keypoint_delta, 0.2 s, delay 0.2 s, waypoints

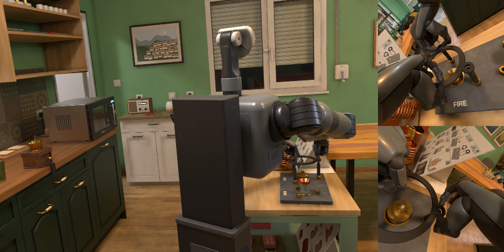R 604 565 1686, 0 100 -2, 48 2 88, 10, tips 17 27 108, 25 62 109, 6 45 64, -14 43 56. L 467 565 1724, 1 100 -2, -100 1 -8, 1, tips 17 -33 108, 25 -56 109, 6 -45 64, -14 -43 56. Base. Camera 1464, -2 20 98, 100 8 0

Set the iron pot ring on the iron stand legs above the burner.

R499509499505500511496499493t504515495i499483488m500500500r500500500 L500508499503500502494500502t506485493i499517486m500500500r500500500 B500500500
